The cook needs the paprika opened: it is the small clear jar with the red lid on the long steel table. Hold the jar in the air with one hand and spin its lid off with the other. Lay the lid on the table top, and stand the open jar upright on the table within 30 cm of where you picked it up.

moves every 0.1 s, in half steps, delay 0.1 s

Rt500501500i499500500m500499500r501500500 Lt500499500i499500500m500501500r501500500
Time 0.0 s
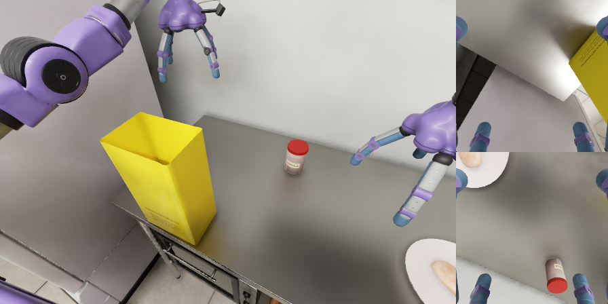C542 R592590321500600500423500564195t500390679i609500679m500609679r391500679 L466560422500600500577500436195t500610679i610500679m500390679r390500679

R502504504503496500500t500512500i488500500m500488500r512500500 L500500500500506500500t500488500i488500500m500512500r512500500
R506508512506492499500 L502500501502514501500i488500500m500512500r512500500
R511514518510486500500t500510499i489500499m500489499r511500499 L506500502504522501500t500490500i489500500m500511500r511500500
R515518526514482498500t500505499i497500499m500497499r503500499 L508500503504530501500t500494500i489500500m500511500r511500500
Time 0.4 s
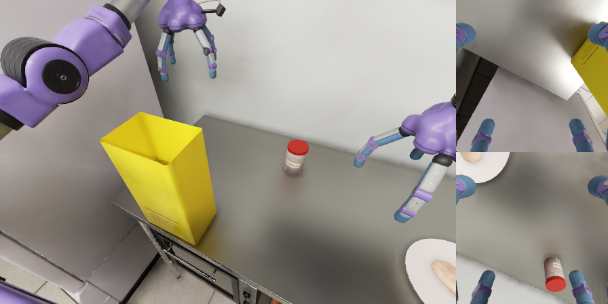C542 R593592324500600504420498560174t500403679i597500679m500597679r403500679 L466560423500600501571501429175t500598679i597500679m500403679r403500679

R517522530517480498500t500498501i496500501m500496501r504500501 L508500503503536502500t500495500i489500500m500511500r511500500
R515522534520478497500t500508502i480500502m500480502r520500502 L508498503505538504500t500495500i489500500m500511500r511500500
R513524535520476497500t500501500i498500500m500498500r502500500 L509498502506538502500t500493500i489500500m500511500r511500500
R513522535521476496500t500509501i488500501m500488501r512500501 L509500502504540501500t500492500i489500500m500511500r511500500
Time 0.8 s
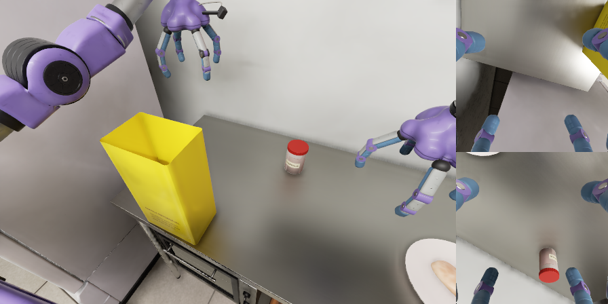C542 R596597331500599516411492545156t500408680i584500680m500584680r416500680 L468560423499600505549505413155t500590679i584500679m500416679r416500679

R512522537521476496500t500497499i510500499m500510499r490500499 L508500503503540502500t500492500i489500500m500511500r511500500
R509520537522476497500i508500499m500508499r492500499 L506500502503538502500t500491500i489500500m500511500r511500500
R509520534522478497500 L509498502503538502500t500491500i495500500m500505500r505500500
R506520535522478497500 L508502503503538502500t500491500i495500500m500505500r505500500
